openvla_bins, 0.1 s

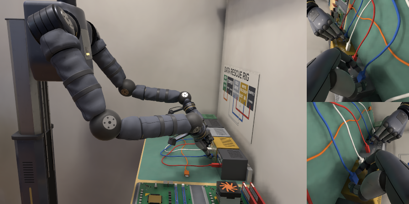R 230 215 985, 56 80 21, -4 -23 97, 12, tips 19 29 124, 15 68 125, 7 45 64, -10 42 58, -22 41 52. L 242 172 1171, 55 83 10, 15 -22 96, 11, tips 18 -30 124, 17 -66 126, 6 -46 63, -10 -43 56, -22 -42 51. Base. Camera 466, 2 -97 -22

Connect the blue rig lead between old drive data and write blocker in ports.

123 129 128 127 134 126 35 128 128 128 128 128 128 128 127 129 128 126 130 128 127 128 124 129 128 128 122 125 33 127 129 129 126 128 128 128 129 130 128 127 127 128 128 128 128 128 128
